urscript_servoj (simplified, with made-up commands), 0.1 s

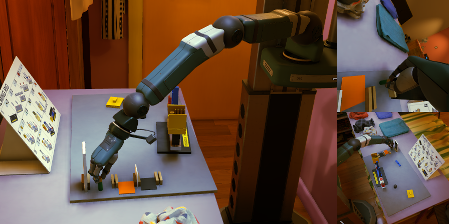R joints 63 78 47 16 -23, 414 -685 58, -18 -18 -97, 72 -70 0, 0, tips 15 37 124, 16 60 125, 6 44 69. Torso joints 715. Base. Camera 1592 -633 885, -88 10 -46, 10 99 4
servoj([1.0948, 1.3546, 0.8204, 0.2842, -0.4079])
rq_move(254)
set_thumb([0.015, 0.037, 0.124])
set_index([0.016, 0.060, 0.125])
set_middle([0.006, 0.044, 0.069])
set_torso([0.715])
set_base([0.000, 0.000, 0.0000])

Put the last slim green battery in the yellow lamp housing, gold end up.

servoj([1.0951, 1.3298, 0.8403, 0.2889, -0.4081])
rq_move(255)
set_thumb([0.016, 0.046, 0.121])
set_index([0.018, 0.050, 0.122])
set_middle([0.006, 0.044, 0.067])
set_base([0.000, 0.000, -0.0006])
